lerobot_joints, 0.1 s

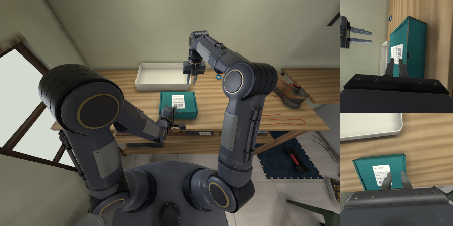R joints -22 44 -13 56 -11 86 14, 580 -131 188, 0 0 -100, -1 -100 0, 26. L joints -56 37 -19 137 21 -50 -95, 435 -34 114, 85 -38 -37, -38 4 -92, 13. Torso joints 405. Base. Camera 45 -1 629, 58 -1 -82, -1 -100 0
{"right_j1.pos": -22.0, "right_j2.pos": 43.6, "right_j3.pos": -12.9, "right_j4.pos": 55.9, "right_j5.pos": -10.8, "right_j6.pos": 85.7, "right_j7.pos": 14.2, "right_grip.pos": 23, "left_j1.pos": -56.1, "left_j2.pos": 36.8, "left_j3.pos": -19.4, "left_j4.pos": 137.1, "left_j5.pos": 20.8, "left_j6.pos": -50.1, "left_j7.pos": -94.8, "left_grip.pos": 12, "t1.pos": 405.2, "forward.pos": 0.0, "left.pos": 0.0, "turn_left.pos": 0.0}

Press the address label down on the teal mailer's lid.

{"right_j1.pos": -22.3, "right_j2.pos": 44.0, "right_j3.pos": -12.8, "right_j4.pos": 56.3, "right_j5.pos": -10.8, "right_j6.pos": 85.0, "right_j7.pos": 14.7, "right_grip.pos": 23, "left_j1.pos": -53.1, "left_j2.pos": 35.6, "left_j3.pos": -19.0, "left_j4.pos": 138.1, "left_j5.pos": 11.1, "left_j6.pos": -47.0, "left_j7.pos": -95.4, "left_grip.pos": 12, "t1.pos": 405.1, "forward.pos": 0.0, "left.pos": 0.0, "turn_left.pos": 0.0}
